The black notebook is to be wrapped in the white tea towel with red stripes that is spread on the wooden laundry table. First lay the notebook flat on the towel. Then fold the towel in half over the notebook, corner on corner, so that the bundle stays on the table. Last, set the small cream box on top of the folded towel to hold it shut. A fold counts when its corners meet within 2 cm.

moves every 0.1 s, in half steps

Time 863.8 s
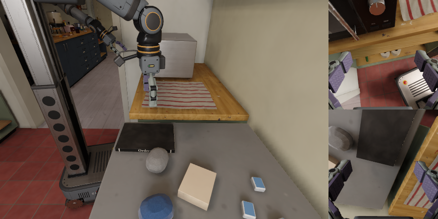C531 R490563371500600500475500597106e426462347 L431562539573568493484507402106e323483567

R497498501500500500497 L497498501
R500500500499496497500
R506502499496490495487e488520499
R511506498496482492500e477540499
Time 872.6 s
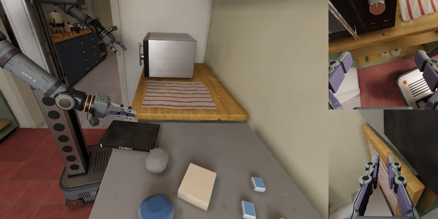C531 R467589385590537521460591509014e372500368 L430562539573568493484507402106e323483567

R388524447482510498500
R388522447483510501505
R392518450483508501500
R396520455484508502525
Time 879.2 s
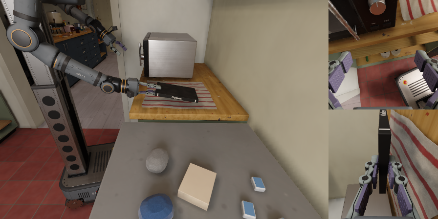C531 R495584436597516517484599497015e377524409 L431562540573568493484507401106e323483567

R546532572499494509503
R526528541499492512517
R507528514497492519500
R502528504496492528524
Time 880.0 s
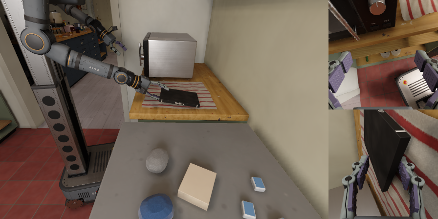C531 R501592444584550521451586489054e383526413 L431562540573568493484507402106e323483567

R513498499488506543500
R512496501489506541507
R509494501490506537500
R503498499492504533500
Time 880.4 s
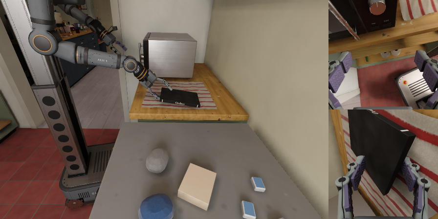C531 R503592444569571515431571486065e388528416 L431562540573568493484507402106e323483567

R492500497493502524500
R482498495496500517500
R468496493
R465494491499500504500
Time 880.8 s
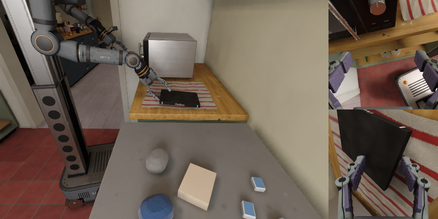C531 R500592443562578513424563484065e389528416 L431562540573568493484507402106e323483567

R474494495
R488498497
hold
hold
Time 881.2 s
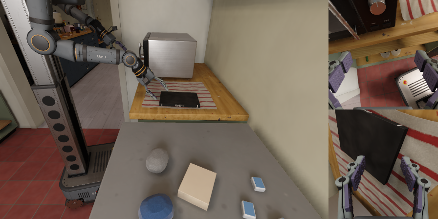C531 R498591443561578512424563485065e387527416 L430562540573568493484507402106e323483567

hold
hold
R497498498
R495498497
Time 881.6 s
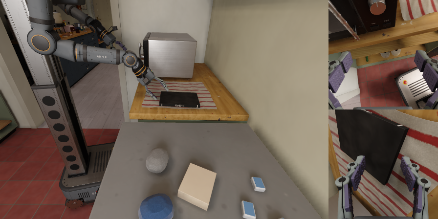C531 R498592443561578512423562485065e387527416 L431562540573568493484507402106e323483567

hold
R499500497
hold
hold
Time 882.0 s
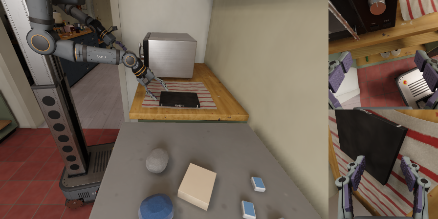C531 R498592442561578512423562484065e387527416 L431562540573568493484507402106e323483567

hold
R498478499503502499500
R498458499507506500497
R497454505516512501500
R494468508526518505496
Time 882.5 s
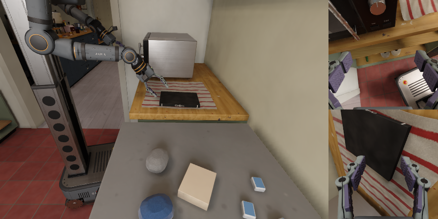C531 R497586443561578514423563490065e385527415 L431562540573568493484507402106e323483567

R494478516531524508500
R492484519533526512500
R493488522534526513500
R492492523533524515495
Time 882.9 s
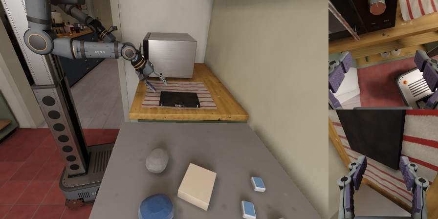C531 R496583446559578520419557515061e385527415 L431562540573568493484507402106e323483567

R492494523535524516500
R492494523534524518500
R492496523534526518500
R492498523531526518496
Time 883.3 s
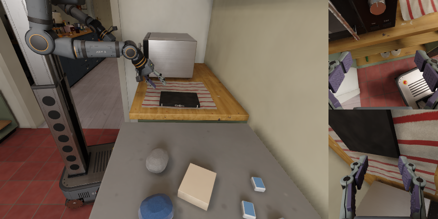C531 R495582451554579528418543539056e386527415 L431562540573568493484507402106e323483567

R490500522531524518500
R490500522531524518500
R490502522532524521500
R492502523531526523496
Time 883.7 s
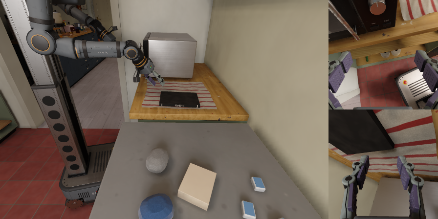C531 R493583455550579535422523558052e387527415 L431562540573568493484507401106e323483567

R492502523531524523500
R492502523529524522500
R490502522528524523500
R490502522527526525496
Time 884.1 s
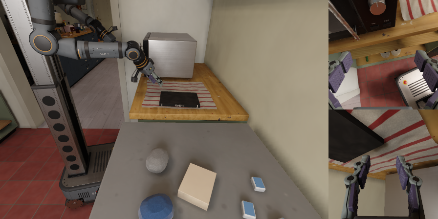C531 R492583459545579541430503571048e389528416 L431562540573568493484507402106e323483567

R490502522527524525500
R492502523527524525500
R492504523527524525500
R490504522527524528495
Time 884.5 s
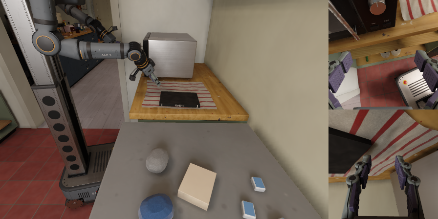C531 R490584464539578549445477581044e391528417 L431562540573568493484507402106e323483567

R490504522526524529500
R490502522524524528500
R490504522524524528500
R490504522523524530496
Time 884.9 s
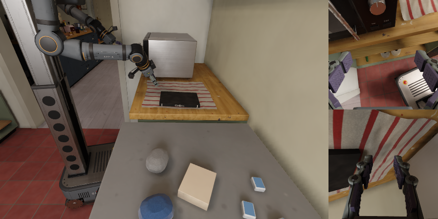C531 R489585469533576556465455582039e393529417 L431562540573568493484507402106e323483567

R491506521522522532500
R491504521522522532500
R491504521522522532500
R490504522521522530496
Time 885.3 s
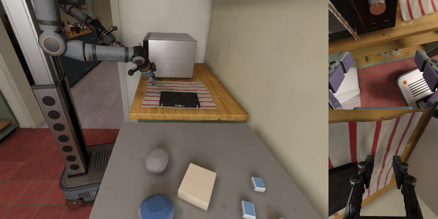C531 R487586473526574562488439578035e395529418 L431562540573568493484507402106e323483567

R490506522519522532500
R492504523518522534500
R490504522518522534500
R490504522518522534496
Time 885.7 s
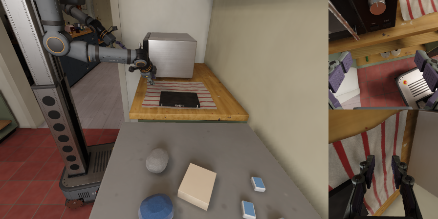C531 R486587478520571567512430570031e398529419 L431562540573568493484507402106e323483567

R491506521517520535500
R491504521517520535500
R491504521516520537500
R490506522516520537500
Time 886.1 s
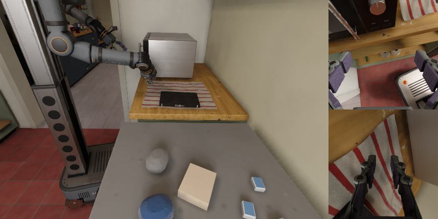C531 R484589482513567573538429559027e401529420 L431562540573568493484507402106e323483567

R490504522516520537500
R490506522514518536500
R491504521513518538500
R491506521512518539500
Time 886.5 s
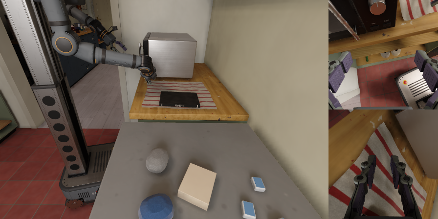C531 R483590486507563578561435547027e404529422 L431562540573568493484507401106e323483567

R491504521512518539500
R491504521511518538500
R489504519511516538500
R491506521509516540500
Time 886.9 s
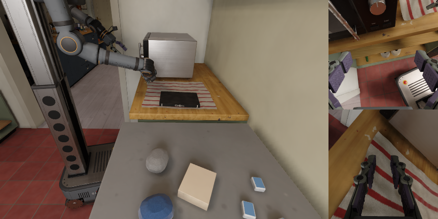C531 R481591491501558582580450534027e408529424 L431562540573568493484507401106e323483567

R490506522509516540500
R490506522509516540500
R488504521508514542500
R490504522508514542500
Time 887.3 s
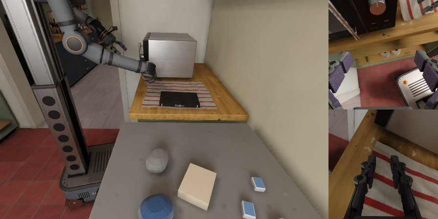C531 R480593495495552585593472523027e412529426 L431562540573568493484507401106e323483567

R492504519506514538500
R493502514504512534500
R493502510502510530500
R494500508501508524500
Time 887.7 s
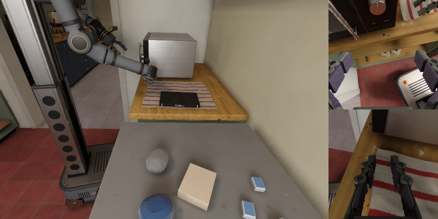C531 R479593498490548587599494515027e416528427 L431562540573568493484507402106e323483567

R496500507
R497500501501502506500
R498498499
hold
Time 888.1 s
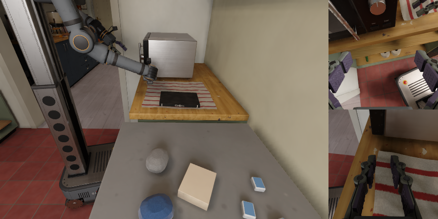C531 R478594499489547588599500513027e417528428 L431562540573568493484507401106e323483567

hold
hold
R494504513
R490512529
R486516546
